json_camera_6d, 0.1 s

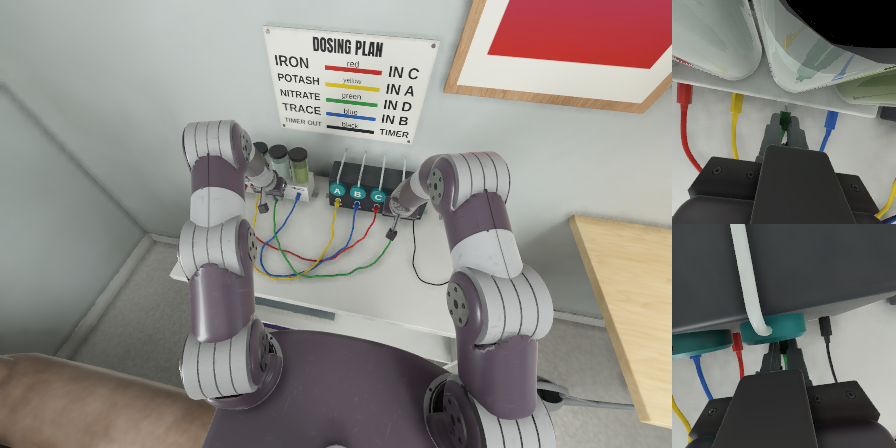R 194 -26 885, 9 19 98, 98 17 -12, 13. L -199 -95 935, 7 26 96, 98 16 -12, 13. Base. Camera 752, 0 -58 -81
{"right": {"position": [0.194, -0.026, 0.885], "rotation": [0.190, -0.966, 0.173, 0.978, 0.170, -0.122], "gripper": 0.013}, "left": {"position": [-0.199, -0.095, 0.935], "rotation": [0.185, -0.953, 0.241, 0.980, 0.161, -0.115], "gripper": 0.013}, "base": [0.000, 0.000, 0.000]}

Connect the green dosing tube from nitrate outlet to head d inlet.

{"right": {"position": [0.196, -0.033, 0.890], "rotation": [0.189, -0.967, 0.170, 0.978, 0.170, -0.121], "gripper": 0.000}, "left": {"position": [-0.198, -0.102, 0.940], "rotation": [0.184, -0.953, 0.240, 0.980, 0.161, -0.115], "gripper": 0.000}, "base": [0.000, 0.000, 0.000]}
